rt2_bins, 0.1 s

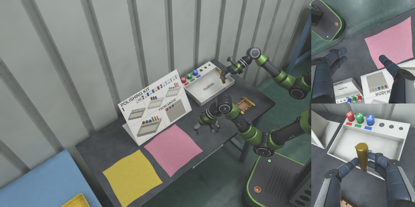R 631 -136 991, 62 16 -76, 10 -99 -12, 16, tips 0 -17 145, 12 16 146, -12 16 146. L 525 341 1062, 0 0 -100, 77 64 0, 76, tips 0 47 146, 12 -46 147, -12 -46 147. Base. Camera 249 1096 2321, 38 -49 -78, -85 -53 -8

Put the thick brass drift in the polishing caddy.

0 145 121 130 127 109 135 254 128 128 128 128 128 128 128 128 128 128 128 128 128 128 128 101 128 128 128 128 128 128 128 128 128 128 128 128
